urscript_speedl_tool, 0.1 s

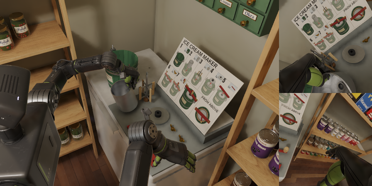R 110 740 437, 0 100 0, 100 0 7, 96, tips 15 -12 123, 21 106 124, 4 106 125, -13 107 122, -28 104 102. L -40 842 937, 0 100 0, -87 0 -49, 0, tips 15 -40 124, 22 -51 126, 4 -53 124, -12 -49 121, -27 -49 110. Base. Camera 1852, 0 69 73, 100 0 0

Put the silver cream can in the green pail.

speedl(in_tool([0.000, 0.000, 0.000, 0.00, 0.00, 0.00]), a=5) # right
rq_move(0) # right
set_thumb([0.000, 0.000, 0.000]) # right
set_index([0.000, 0.000, 0.000]) # right
set_middle([0.000, 0.000, 0.000]) # right
set_ring([0.000, 0.000, 0.000]) # right
set_little([0.000, 0.000, 0.000]) # right
speedl(in_tool([0.004, -0.002, -0.247, 0.00, 0.00, 0.00]), a=5) # left
rq_move(254) # left
set_thumb([0.005, -0.025, -0.020]) # left
set_index([0.000, 0.016, -0.009]) # left
set_middle([-0.002, 0.013, -0.010]) # left
set_ring([0.000, 0.000, 0.000]) # left
set_little([0.000, 0.000, 0.000]) # left
set_base([0.000, 0.000, 0.00])
